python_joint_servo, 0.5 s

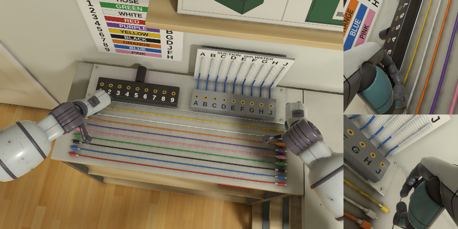R joints 137 55 -105 96 56 -68 43, 874 -383 83, 0 -34 -94, 100 0 0, 3, tips 24 41 133, 27 75 135, 9 54 93. L joints 132 60 -107 98 64 -42 8, 862 357 13, 23 29 -93, -81 59 -1, 0, tips 24 -49 133, 28 -66 135, 9 -54 85. Torso joints 287. Base. Camera 478 -9 1094, 34 6 -94, 16 -99 -1
right.servo_j([2.387, 0.955, -1.826, 1.671, 0.975, -1.195, 0.755])
right.gripper.move(0.003)
right.move_thumb(0.024, 0.041, 0.133)
right.move_index(0.027, 0.075, 0.135)
right.move_middle(0.009, 0.054, 0.093)
left.servo_j([2.308, 1.053, -1.866, 1.717, 1.115, -0.735, 0.146])
left.gripper.move(0.000)
left.move_thumb(0.024, -0.049, 0.133)
left.move_index(0.028, -0.066, 0.135)
left.move_middle(0.009, -0.054, 0.085)
torso.move(0.287)
base.move(0.000, 0.000, 0.000)

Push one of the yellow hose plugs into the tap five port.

right.servo_j([2.386, 0.954, -1.827, 1.671, 0.975, -1.195, 0.755])
left.servo_j([2.336, 1.052, -1.842, 1.720, 1.162, -0.786, 0.116])
left.move_thumb(0.024, -0.050, 0.132)
left.move_index(0.028, -0.064, 0.134)
left.move_middle(0.009, -0.054, 0.084)
